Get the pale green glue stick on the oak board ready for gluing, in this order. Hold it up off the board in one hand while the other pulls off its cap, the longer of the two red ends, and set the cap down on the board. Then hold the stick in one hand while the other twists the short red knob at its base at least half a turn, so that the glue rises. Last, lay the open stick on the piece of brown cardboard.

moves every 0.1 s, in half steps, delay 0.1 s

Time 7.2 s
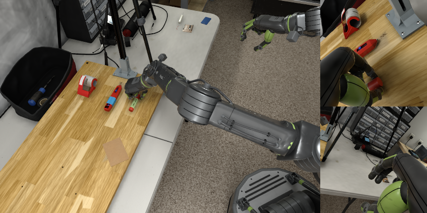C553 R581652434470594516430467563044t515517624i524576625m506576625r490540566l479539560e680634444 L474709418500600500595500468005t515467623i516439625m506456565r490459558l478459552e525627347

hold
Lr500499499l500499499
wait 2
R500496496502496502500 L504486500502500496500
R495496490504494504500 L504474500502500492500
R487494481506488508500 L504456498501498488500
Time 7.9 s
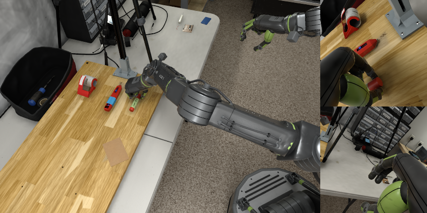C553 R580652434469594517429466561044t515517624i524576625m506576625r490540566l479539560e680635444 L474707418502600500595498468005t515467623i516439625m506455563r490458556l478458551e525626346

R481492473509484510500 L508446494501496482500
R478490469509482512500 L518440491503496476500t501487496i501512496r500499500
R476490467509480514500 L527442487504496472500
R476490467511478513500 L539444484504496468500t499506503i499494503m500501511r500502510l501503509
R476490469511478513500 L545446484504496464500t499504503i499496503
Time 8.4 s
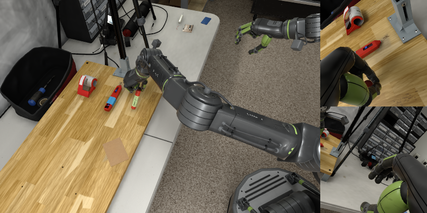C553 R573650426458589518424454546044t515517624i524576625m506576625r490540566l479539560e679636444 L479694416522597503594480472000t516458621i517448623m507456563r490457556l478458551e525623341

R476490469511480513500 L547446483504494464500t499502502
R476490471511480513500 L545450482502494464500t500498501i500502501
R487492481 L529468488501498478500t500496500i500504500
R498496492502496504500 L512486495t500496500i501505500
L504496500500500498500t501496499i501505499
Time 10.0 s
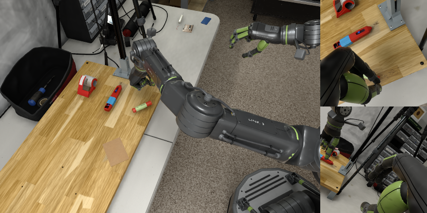C553 R567648420447583518423444530044t515517624i524576625m506576625r490540566l479539560e677640444 L489683413546588506586457473000t515461624i517445626m507456568r490459561l479459555e524622335

L493510488505524516500t500515500r500500502l500500502
L491512486505528518500t500506500i500494500r500500502
L491512486505528520500i500499500r500499501l500500502
L491512486505528520500r500499501
L493512486505528518500t500499500i500501500l500501501
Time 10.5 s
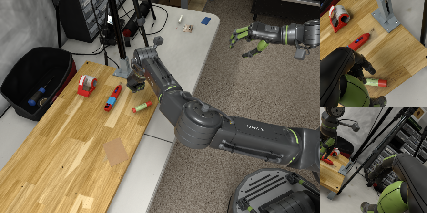C553 R567648420447583518423444530044t515517624i524576625m506576625r490540566l479539560e677640444 L486687410534594500582470452029t515483624i515423626m507456574r490460565l479460558e522624329

L491512486505528518500i500501500r500500501
L491512486505528518500e499506474
L491512484505530520500e499506474
L493512484505530520500
L493514484505528518500
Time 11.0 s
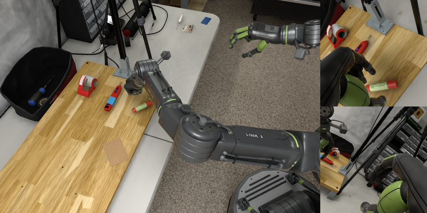C553 R567648420447583518423444530044t515517624i524576625m506576625r490540566l479539560e677640444 L483691406518598498570486430028t515483624i515424625m507456574r490460566l478461559e522626321

L491512486505526516500
L491512486505526516500
L495508488503522514500
L499504490503514510500
L500500494502508506500
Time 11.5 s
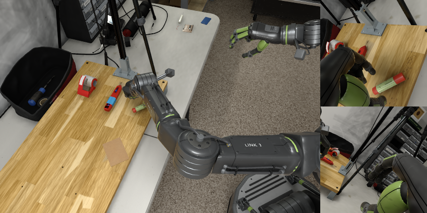C553 R567648420447583518423444530044t515517624i524576625m506576625r490540566l479539560e677640444 L479695403502600499552498415028t515483624i515424625m507456574r490460566l478461559e521631314

hold
L502498500
hold
Lt500499500i500501500
L506500502t500497500i500504500
L510508507t501491499i501509499m500500498r500500498l501500499
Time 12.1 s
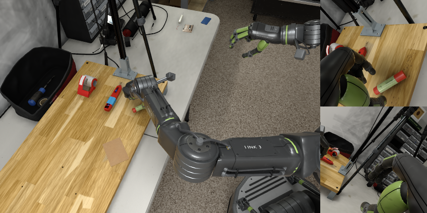C553 R567648420447583518423444530044t515517624i524576625m506576625r490540566l479539560e677640444 L479696403500600500549500413027t515483624i515424625m507456574r490460566l478461559e521632313

L519518515t500497500i500504500m499500500r500500499l501500500
L527528525500498500500t501491498i501509498m500500498r500500498l500500499e500484530
L530532528t500500501i500501500m500500501r500500501l500500501e500484536
L525532527t499502501i499499501e500490536
L519534515t499501501i499499501
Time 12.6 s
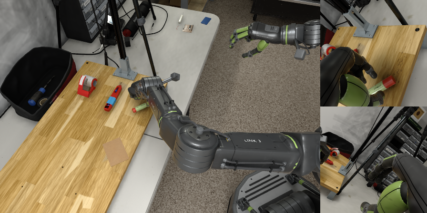C553 R567648420447583518423444530044t515517624i524576625m506576625r490540566l479539560e677640444 L484702407500600500550500413014t516474623i516434624m506457573r490460565l479461559e521629319

L510528507i499500500
L504520502500498500500t500497499i500503499
L502512500t501491498i501509498m500500499r500500498l500500499
L502506498t500496500i500503500m500500501r499500500l500501500
L504502498t501491498i501508498m500500498r500500498l500500498
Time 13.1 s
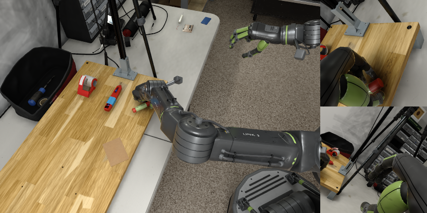C553 R567648420447583518423444530044t515517624i524576625m506576625r490540566l479539560e677640444 L486709410501600500551500414010t515471623i516437624m506457573r490460565l479461559e521629323

Lt501485496i502513496m500500497r500500497l501500497
Lt502482495i503516495
Li502514495m500500497r500500497l501499497
Lt502483495m500500497r500500497
Li502515495m500500497l500500498
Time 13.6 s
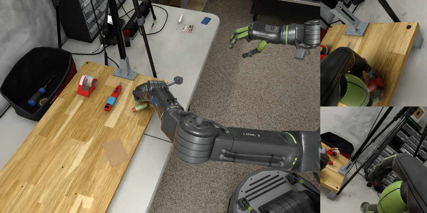C553 R567648420447583518423444530044t515517624i524576625m506576625r490540566l479539560e677640444 L486709410501600500551500414006t515468623i517439624m506457570r490460562l479461556e521629323

Lt502483494i502515495m500500497r500500497l500500498
Lm500500497l500500498
hold
L502498498t502483495m500500497r500499498l500499498
L502492498500500500500
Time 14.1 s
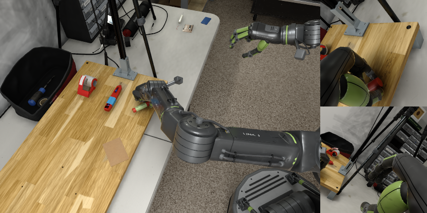C553 R567648420447583518423444530044t515517624i524576625m506576625r490540566l479539560e677640444 L486709410501600500551500414005t515468623i516439624m507456565r490460558l479460553e521629323

L500480498500498496500
L500460500498496492500i503516494m500499499r499498499l500499499
L502448500497494490500
L504442500497494490500
L502446498497494490500
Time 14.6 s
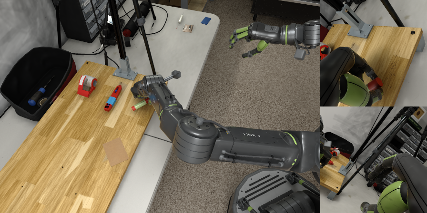C553 R567648420447583518423444530044t515517624i524576625m506576625r490540566l479539560e677640444 L486701410507600499553495415006t515468624i516439624m507456563r490458556l478458551e521627322

L502460500498496492500
L502474500498498494500
L502486500
hold
L504496498
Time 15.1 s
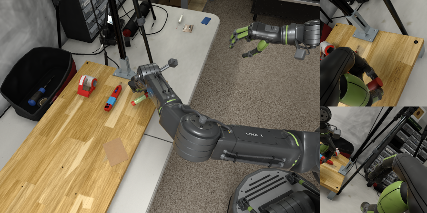C553 R567648420447583518423444530044t515517624i524576625m506576625r490540566l479539560e677640444 L486694410512599497555491417006t515468624i516439624m507456563r490458556l478458551e522626323

hold
hold
hold
R500498496502498502500 L506492500500496496500
R498496492502496502500 L512484497497494490500
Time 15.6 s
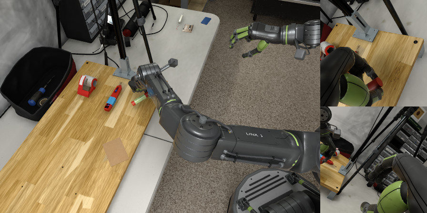C553 R567648420447583518423444530044t515517624i524576625m506576625r490540566l479539560e677640444 L486694410512599497555491417006t515468624i516439624m507456563r490458556l478458551e522626322

R493494486504492504500 L520474495495490482500
R489492485506488508500 L526466495495486476500
R487494481506486508500 L528460493495484472500
R485494481506486508500 L532458492492484468500
R485494479507486510500 L532456492492484468500
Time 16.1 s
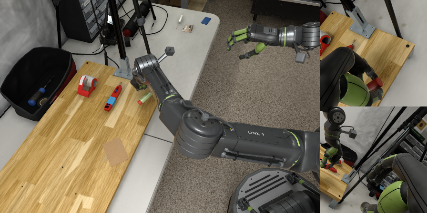C553 R563647416440579516424438519044t515517624i524576625m506576625r490540566l479539560e675641443 L493685408535593495562473426006t515468624i516439624m507456563r490458556l478458551e522623324

R485494479507486510500 L534456492492482468500
R485492479507486510500 L534458490492482468500
R485492479507486510500 L532458490492484468500
R485494481507486510500 L532460490490484468500
R485492481506486508500 L532460492490482468500
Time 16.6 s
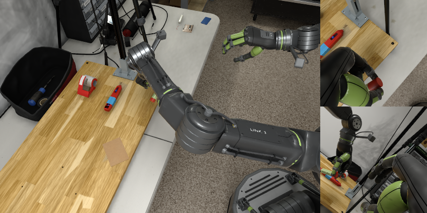C553 R558645411433573513427432506044t515517624i524576625m506576625r490540566l479539560e673643443 L501675406559581496562452438006t515468624i516439624m507456563r490458556l478458551e523621325

R485492481506486508500 L534460492492482468500
R485492479507486510500 L534458490492484468500
R485494479509486510500 L533460488492484468500
R485492479509486510500 L534460490492482468500
R485492481507486510500 L534460490492482468500t503483494m500499500r500499500
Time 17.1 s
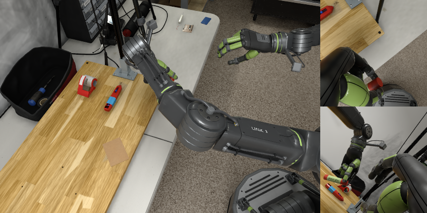C553 R552644405426566508433426491044t515517624i524576625m506576625r490540566l479539560e670646442 L511663404582558503553429454006t515468624i516439624m507456563r490458556l478458551e524619325

R485494481506486508500 L533460488492484468500
R485494481506486508500 L533462488492484466500
R483492481507486510500 L535462488492484466500
R483492479507484510500 L536462490492484468500
R485492479507486510500e484508493 L536462490492482470500
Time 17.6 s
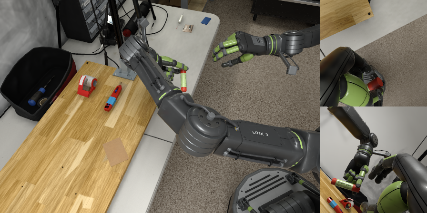C553 R548642400421561502440423479044t515517624i524576625m506576625r490540566l479539560e667646441 L519653402593534513537414466006t516467623i516439624m507455563r490457556l478458551e524619323

R485492481506486508500e481512491 L533462488492484470500
R485494483506486508500 L531466488493486472500
R485494487507486510500 L524474493495490480500
R485504491506488508500 L516486495495492486500
R490500493504492506500 L510488497
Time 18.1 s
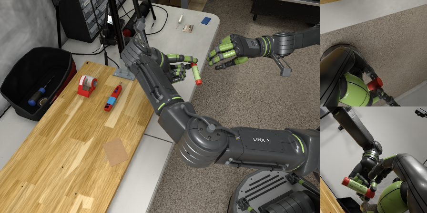C553 R543641396416555495450420467044t515517624i524576625m506576625r490540566l479539560e663648439 L526645400596514524520405475006t516467623i516439624m507455563r490457556l478458551e523620316

R496500496502494504500 L506494498500500498500
hold
hold
hold
hold
R494498496502500500500t500503500i500499500m500499500
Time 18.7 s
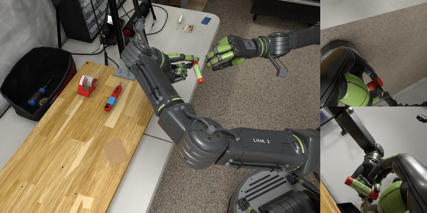C553 R541642395416553493453420464044t515517624i524576625m506576625r490540566l479539560e662647438 L526644400596512525518405476006t516467623i516439624m507455563r490457556l478458551e523620316

R484500493t501509499i500496499m500496499r500500498l500500498
R473502489t500503500i500499500m500499500r499500500l500500499
R467504488502500502500t500508499i500496500m500496500r500501498l500500498
R468506492t499501501i500497501m500497501r500500501l500500501
R474508493t500502501i500495501m500491501
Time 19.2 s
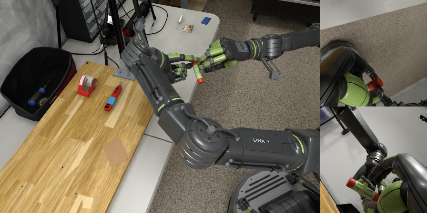C553 R534643393415553494453420462033t515525624i524572625m506573625r490540564l479539558e657647435 L526644400596512525518405476006t516467623i516439624m507455563r490457556l478458551e523620316

R484508497t500502500i500496500m500496500
R492504498500500500500t500504500i500494500m500495500
Rt500505499i500496499m500498499
Rt500502500i500497500m500498500
R504498498t500506499i500496499m500497499r500500499l500500499
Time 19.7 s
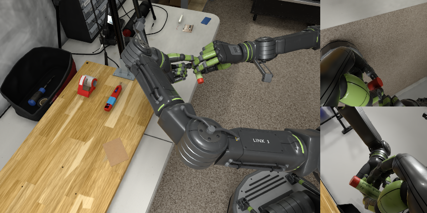C553 R530644393415553494453420462021t515529624i524565625m506565625r490540566l479539560e653647433 L526644400596512525518405476006t516467623i516439624m507455563r490457556l478458551e523620316

Rt500502500i500496500m500496500r500500501l501500500
Rt500502500i500496500m500496500l501500500
Rt500497501i500501501m500496501r500500501l500500501
Rt501506498i499498499m500498499r500500499l500500499
Rt502516495i499494497m500495497r500500497l500500497
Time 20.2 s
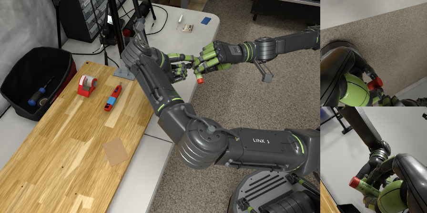C553 R530644393415553494453420462018t515530624i524562626m506562626r490540567l479539560e653648433 L526644400596512525518405476006t516467623i516439625m507455563r490457556l478458551e523620316

Rt502522492i499490496m500491495
Rt501519494r500500497l501500497
Ri498490497m499490496r500500497
Rr500500497l501501498
Rr500500497l500500498
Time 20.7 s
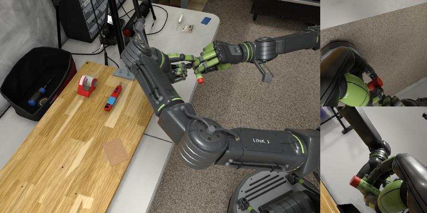C553 R530644393415553494453420462013t515533624i523561625m506561625r490540562l479539556e653648433 L526644400596512525518405476006t516467623i516439624m507455563r490457556l478458551e523620316

Rt502519493r500500497l500500498
L504498500
Rm500491496r500501498l500501498 L502496504
L502496506
L502494506
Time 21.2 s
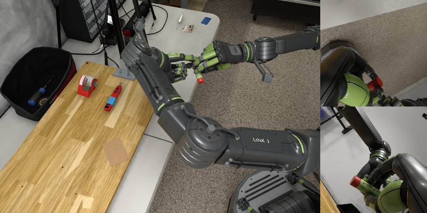C553 R530644393415553494453420462013t515533624i523561625m506561625r491540558l479540552e653648433 L526644401596512525518405476006t516467623i516439624m507455563r490457556l478458551e523620316

Rr499501499l500501499 L500494504
L500494504
L502494504
Rr500501499l500501499 L502494504
L502496504
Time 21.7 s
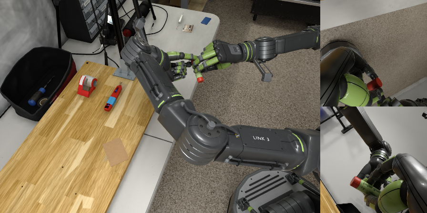C553 R530644394415553494453420463013t514533624i523561625m506561625r490541557l478541551e653647433 L526644402596512525518405476006t514467623i516439624m507455563r490457556l478458551e523619318

L502496506
Rr500502499 L500494506
hold
L502496502
hold
